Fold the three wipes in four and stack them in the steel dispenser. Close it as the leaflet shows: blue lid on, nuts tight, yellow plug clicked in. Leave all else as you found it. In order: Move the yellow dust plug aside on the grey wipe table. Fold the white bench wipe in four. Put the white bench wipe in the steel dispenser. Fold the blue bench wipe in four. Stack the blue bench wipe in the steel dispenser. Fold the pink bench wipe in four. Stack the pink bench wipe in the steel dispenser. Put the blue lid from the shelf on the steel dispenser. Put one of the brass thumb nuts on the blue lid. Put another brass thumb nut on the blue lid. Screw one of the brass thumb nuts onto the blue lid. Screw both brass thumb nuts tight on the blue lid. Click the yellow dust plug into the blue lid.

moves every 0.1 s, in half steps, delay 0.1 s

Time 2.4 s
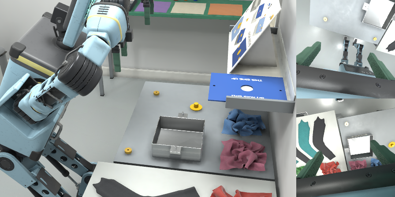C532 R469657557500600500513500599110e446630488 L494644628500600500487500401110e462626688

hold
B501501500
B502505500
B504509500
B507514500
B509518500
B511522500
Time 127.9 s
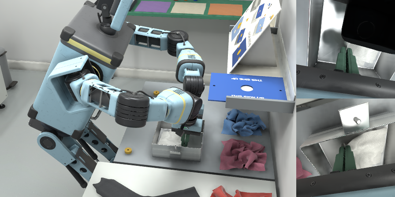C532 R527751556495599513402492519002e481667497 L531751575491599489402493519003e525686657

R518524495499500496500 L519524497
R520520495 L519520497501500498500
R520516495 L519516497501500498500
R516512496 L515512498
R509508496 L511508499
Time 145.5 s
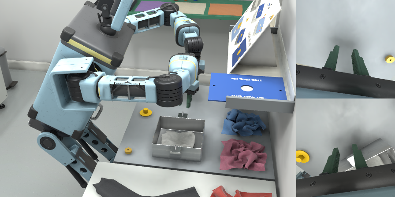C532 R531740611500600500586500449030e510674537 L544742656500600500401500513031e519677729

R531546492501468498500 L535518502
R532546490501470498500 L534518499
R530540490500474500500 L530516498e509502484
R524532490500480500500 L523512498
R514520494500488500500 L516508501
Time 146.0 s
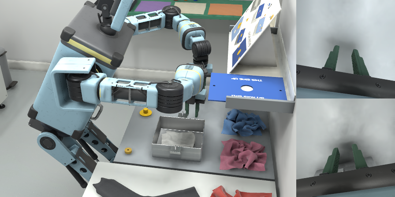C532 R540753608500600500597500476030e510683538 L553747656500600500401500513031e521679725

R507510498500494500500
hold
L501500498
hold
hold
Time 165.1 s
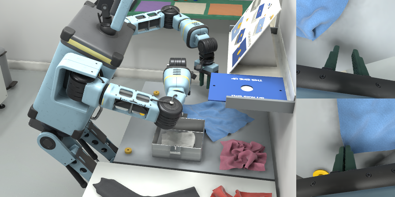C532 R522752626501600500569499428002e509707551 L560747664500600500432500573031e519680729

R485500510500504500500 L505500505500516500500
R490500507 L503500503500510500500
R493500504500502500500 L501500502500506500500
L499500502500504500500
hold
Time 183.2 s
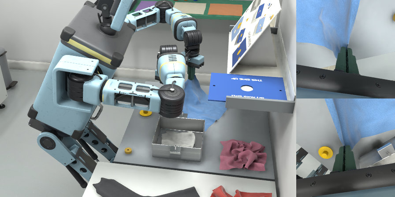C532 R512734624500600500583501445002e512689547 L541736668500600500420500561002e511675740

R495466496500486500500e501458496 L468464510500480500500
R493466496500486500500 L468464510499482502500
R493466496500486500500 L471462508499484502500
R495464496500486500500 L471462508502484501500
R495462496500486500500e499464498 L471462508502484501500
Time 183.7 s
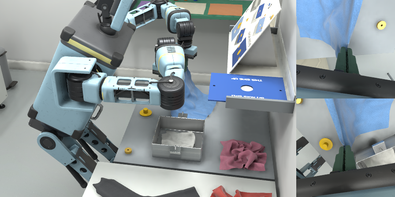C532 R510725623500600500590500456002e512682546 L534727671500600500412500547002e507672744

R495462496499486502500e497450497 L471462508500484500500
R495462496499488502500e497460497 L471460506500486500500
R497462497500488500500e497472497 L474460505500488500500
R497462497500488500500 L476460504499488502500
R497460497500488500500 L479458502499488502500
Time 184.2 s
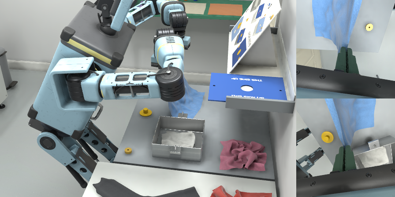C532 R509714622499600500595501469002e511671545 L525714673500600500406500533002e503667747

R497460497500490500500e496464501 L478460504502488501500
R499458498500490500500e490450497 L479458502500488500500e496490499
R497456497500490500500e490458499 L481456503500490500500e489474501
R499456498500492500500e492468500 L482456503500490500500e487468501
R499456498500492500500e490464499 L483454501500490500500
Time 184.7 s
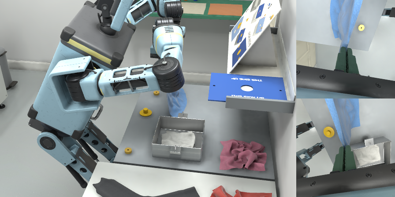C532 R508702621499600500598501478002e509661545 L519703673500600500403500523002e500661748

R499456498500490500500e484450498 L483454501500490500500
R498458499500492500500 L485458502500492500500
R498460499500494500500 L487462501500492500500
R501470498500494500500 L492470500501494502500
R501480498 L494480500501496502500
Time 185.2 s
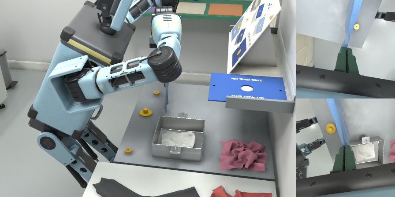C532 R508692621499600500599501485002e507653545 L515692674500600500401500515002e499657747

L498490499500498500500
R500498500
hold
R500500500
hold
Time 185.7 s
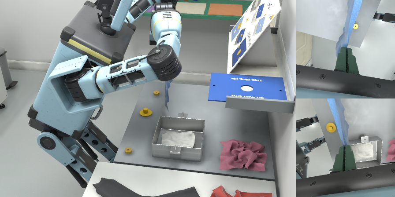C532 R508689621499600500599501486002e506651545 L515689674500600500401500513002e499655747

R500500500500498500500
hold
hold
hold
hold
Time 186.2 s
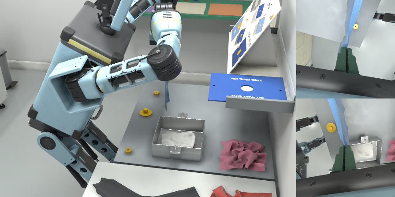C532 R508689621499600500599501487002e506652545 L515689674500600500401500513002e499655747

hold
hold
hold
hold
hold
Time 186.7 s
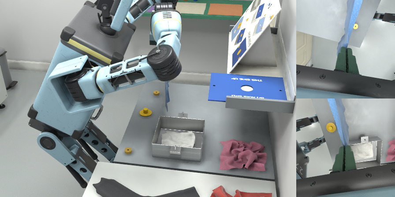C532 R508689621499600500599501487002e506652545 L515689674500600500401500513002e499655747

hold
hold
hold
hold
hold
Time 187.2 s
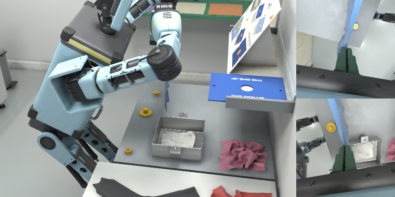C532 R508689621499600500599501487002e506652545 L515689674500600500401500513002e499655747

hold
hold
hold
hold
hold
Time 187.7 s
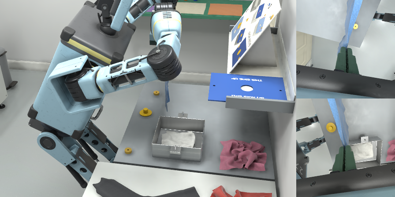C532 R508689621499600500599501487002e506652545 L515689674500600500401500513002e499655747

hold
hold
hold
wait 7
R500506500 L500506500
R502514501498500499500 L500514500
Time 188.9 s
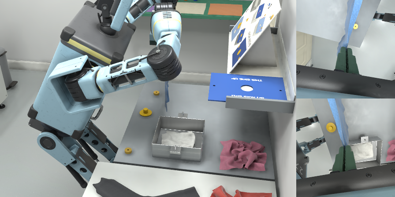C532 R508689621499600500599501487002e506652545 L515689674500600500401500513002e499656747

R505522497 L504522499
R509528498 L511528499
R519532497500502500500 L519530497
R528532496 L528530497
R533528495 L532530497
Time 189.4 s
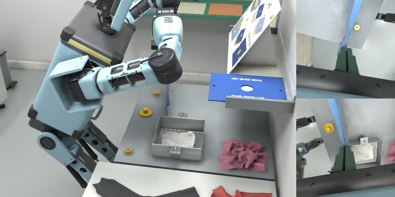C532 R511696620500600500599500486002e508656544 L518696673500600500401500513002e501659747

R531528494 L530528496
R530528496 L530526496
R530528496 L532528497
R532528497 L532528497
R533526495 L532526497e508504494
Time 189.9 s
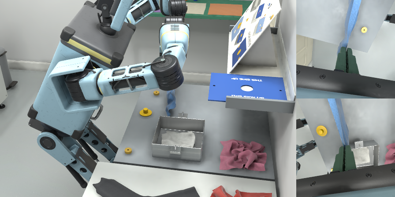C532 R518703619500600500599500486002e509661544 L526703672500600500401499513002e503662745

R533526495 L532526497
R531526494 L532526497
R530526496 L530526496
R532528497 L532526497
R533528495 L532526497
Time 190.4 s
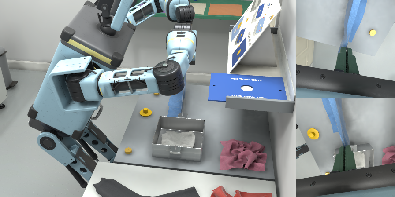C532 R527710618500600500599500486002e510666543 L534711671500600500401499513002e506665743

R533526495 L532526497499498498500
R530526496 L530526496
R530528496 L530528496500500500500
R533526495 L532528497
R533526495 L532526497
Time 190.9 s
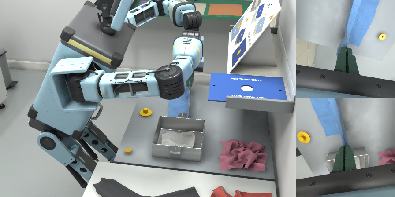C532 R536718617500600500599500486002e511670544 L543718670500600500401500513002e510668740

R528526496 L530524496
R526522497 L526522497e510504488
R519516497 L519516497e506500493
R513510497 L513510499
R507506498 L506504500
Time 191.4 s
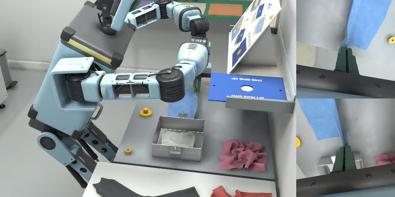C532 R544724616500600500599500486002e512674546 L550724669500600500401500513002e513670737

L502502501
hold
L500500500
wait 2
R496502501 L498502501
R491504502 L493506502
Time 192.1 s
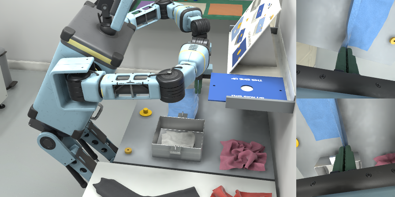C532 R544725616500600500599500486002e512674546 L551725669500600500401500513002e513671737

R485510502 L487510503
R480514505 L481514503
R476518506 L478518504500502500500
R472520504 L477520506
R472522504 L476520506
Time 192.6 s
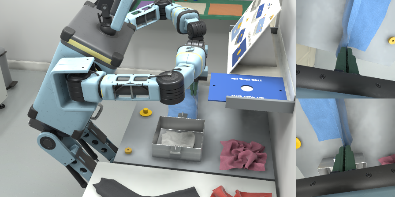C532 R538729617500600500599500486002e512676544 L546729670500600500401500514002e511673739

R474522505500502500500e499504496 L476522506
R474522505 L476522504502502501500
R474522505 L476522504
R474524503500502500500 L476522504500502500500
R476524506 L476524506
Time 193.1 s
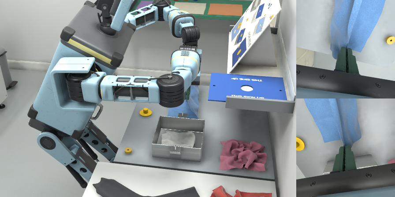C532 R532735618500600500599500485002e511678544 L540735671500600501401500515002e509675742

R476524506 L477524506
R474524505 L478524504
R474524505500502500500 L478524504500502500500
R474524505 L476524504
R476524506500502500500 L478524504500502500500e494500507
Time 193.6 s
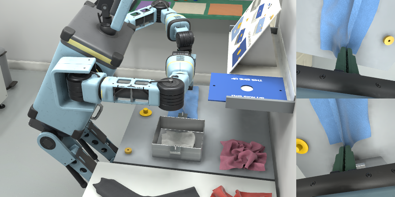C532 R525741620500600500599500484002e512681543 L534741672500600500401500516002e507678744

R477524506 L478524504e494500507
R476524504 L480524505e494508507
R478526504500502500500 L480526505e495516505
R478528504 L480528505500502500500e495512505
R480528505 L481528503e495512505
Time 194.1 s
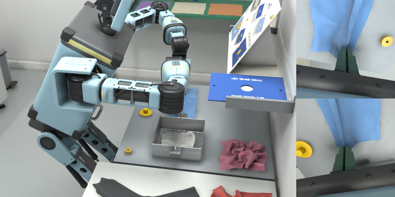C532 R518749621500600500598500482002e512686544 L527749674500600500402500518002e505680747

R485530502 L487528503
R492528500 L493528502
R498524499 L498524501
R502516501 L500516500
R502508501 L502508499
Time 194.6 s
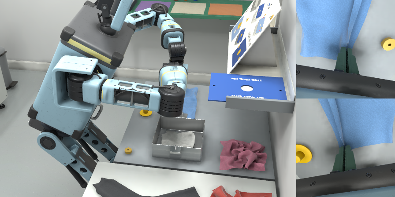C532 R516756621500600500598500482002e511690545 L525756674500600500402500518002e505683747

hold
hold
R500502500 L500502500
R500506500 L502504501
R502510499 L502508501
R502512499 L502512501499500502500
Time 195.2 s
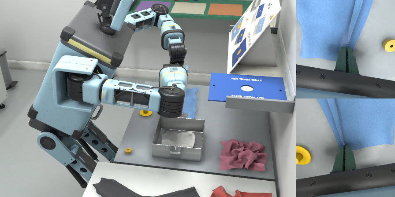C532 R516757621500600500598500482002e511691545 L526757674500600500402500518002e505684747

R502510501499502502500 L502510501
R502506501 L500506500
R500504500500500500500
L500502500
hold
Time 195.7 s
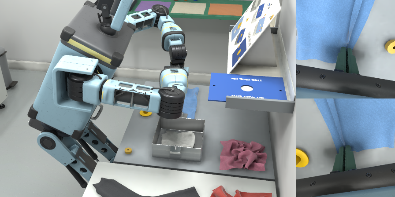C532 R516759621500600500598500482002e511692545 L526759674499600500402499518002e505685746

hold
R496500501500500500512 L496498501500500500512
R491500502500500500523 L491498502500500500523
R487500503 L489500503
R487500503500500500514 L487500503500500500513
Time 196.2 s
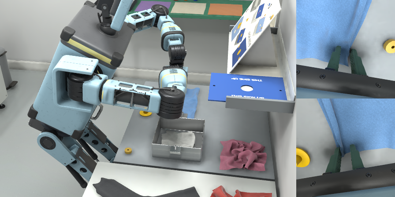C532 R515759622500600500598500482025e511692545 L525759674500600500402500518025e505685747

R487500503 L487500503
R487500503 L487500503
L491500502
hold
hold
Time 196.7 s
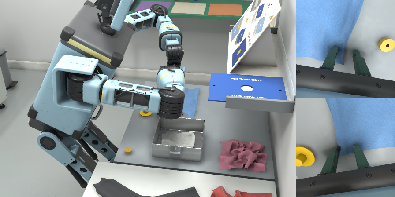C532 R512759622500600500598500482036e511692546 L522759675500600500402500518036e503685748

R500490500500504500500 L498490499500496500500
R502478501500508500500 L498480499500492500500
R506470500500514500500 L497474497501486498500
R510470501500518500500 L497472497501482498500
R514476502500524500500 L495478495500478500500
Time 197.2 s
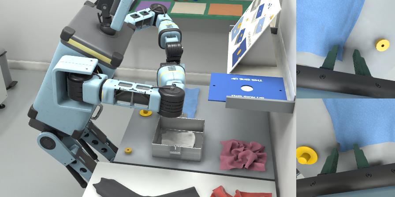C532 R513753622500600500596500472036e512690545 L521754674501600500400501508036e503684748

R518484503498528499500 L494484492500474500500e505488497
R526488503498528499500e503488505 L494488492498474499500
R531488502500530500500e502486507 L494490492498472499500
R535488502500532500500 L492492492498472499500
R534490503498532501500 L493492490498472499500
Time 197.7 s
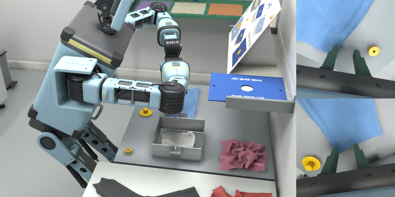C532 R520750623500600499586500449036e512687546 L520750672501600499401501485036e504682748

R536494504498534501500 L493492488498470499500
R538494505498534501500 L495494488498470499500
R538494506498534501500 L495496488498468499500
R538494506499534502500 L493496488496468499500
R535496508499534502500 L493496488496468499500
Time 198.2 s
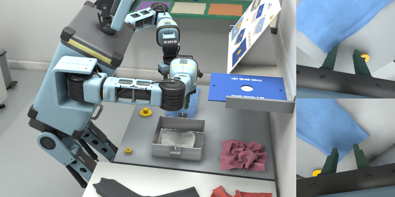C532 R530748624498600497565500424036e513686550 L518749669502600498410501457036e505682747

R531498509498534501500 L494496486496468499500
R528498512498534501500 L496498484498468499500
R523498513499534502500 L498498485498468499500e512498489
R517500513499534504500 L499500483496468499500e512494489
R512500516499532504500 L499500483497468497500e512498487
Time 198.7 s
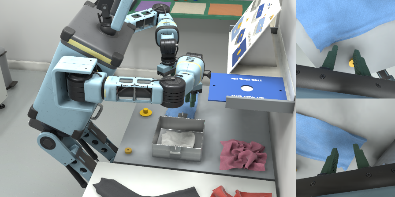C532 R538747627494600497537500407036e513687556 L517748665504600496427500432036e507683744

R509500521499530502500 L499500481499468498500
R509502526499528502500 L504502478499468498500
R508506531499528502500 L507506475499468498500
R509506536499528502500 L510506474499468498500
R508506538501528502500 L512504472499468498500
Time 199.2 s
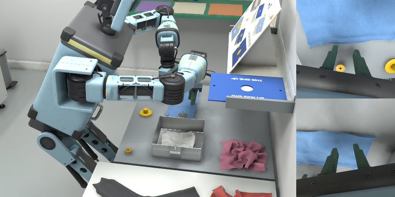C532 R540748635491600499507500400036e513688565 L518749658508600496454500411036e513684738

R508508540501528502500 L514506471499468498500
R505510541499526502500 L513508470499470498500
R506510539499522502500 L511508474499472498500
R504508528499516502500 L510506480499480498500
R503504519502512501500 L508504486499486498500
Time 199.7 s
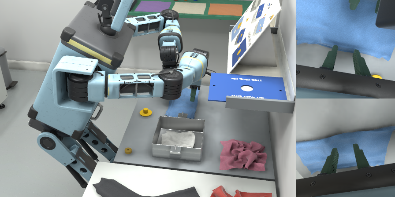C532 R542750645488599501486499401036e512690575 L521750652511599497477500403036e518686731

R502502509
R499500502500502500500
R500500500
hold
L500502500
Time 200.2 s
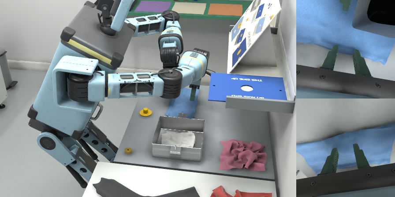C532 R542751646488599502481500402036e512691577 L521751650512599497482500402036e519687729

R501504498 L500504500
R501510498 L501508498
R499516498 L502516499
R499520498 L503522497502502501500
R499524498500502500500 L503524497e504504493
